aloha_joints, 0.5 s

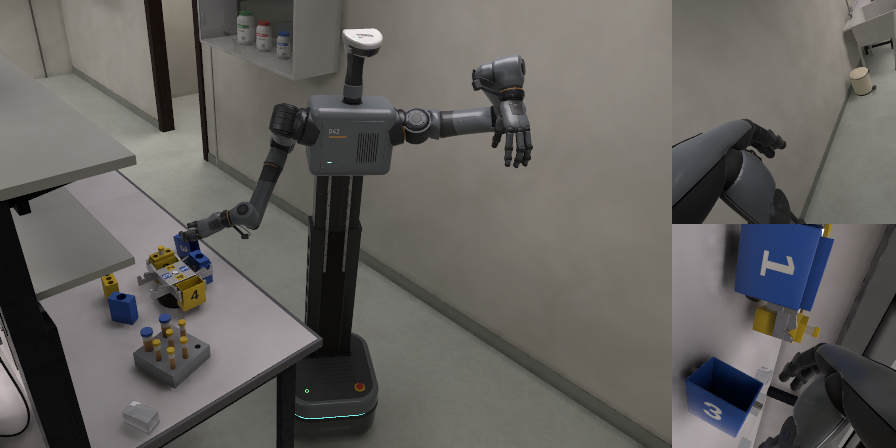R joints -62 5 7 110 -66 -60 47, 33 -556 130, -62 -67 -41, 73 -69 1, 72, tips 16 2 124, 28 91 125, 6 91 125, -13 40 67. L joints 54 93 -9 114 93 -96 39, 504 337 658, 0 0 -100, -100 0 0, 96, tips 17 13 122, 29 -106 123, 6 -107 125, -18 -107 121. Torso joints 915. Base. Camera 1762 -336 1238, -84 15 -53, 14 99 6
[0.944, 1.620, -0.153, 1.989, 1.616, -1.678, 0.673, 1.00, 0.017, 0.013, 0.122, 0.029, -0.106, 0.123, 0.006, -0.107, 0.125, -0.018, -0.107, 0.121, -1.075, 0.087, 0.121, 1.920, -1.161, -1.048, 0.819, 0.75, 0.016, 0.002, 0.124, 0.028, 0.091, 0.125, 0.006, 0.091, 0.125, -0.013, 0.040, 0.067, 0.915, 0.000, 0.000, 0.000]

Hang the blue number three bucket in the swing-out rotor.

[0.940, 1.622, -0.150, 1.989, 1.617, -1.675, 0.672, 1.00, 0.017, 0.013, 0.122, 0.029, -0.106, 0.123, 0.006, -0.107, 0.125, -0.018, -0.107, 0.121, -1.019, 0.214, 0.033, 1.769, -1.130, -1.123, 0.966, 0.63, 0.017, 0.009, 0.124, 0.028, 0.086, 0.125, 0.006, 0.086, 0.125, -0.013, 0.040, 0.067, 0.915, 0.000, 0.000, 0.000]
